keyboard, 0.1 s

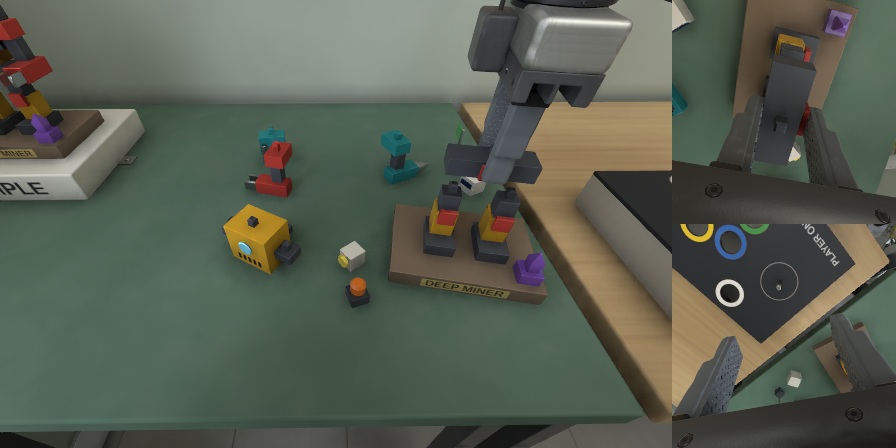R 397 35 226, 0 100 0, -49 0 -87, 69. L 146 162 252, 0 100 0, -19 0 -98, 32. Base. Head 8 45. Camera 297, 0 70 71, 100 0 0

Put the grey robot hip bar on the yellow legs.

L> d1 x12
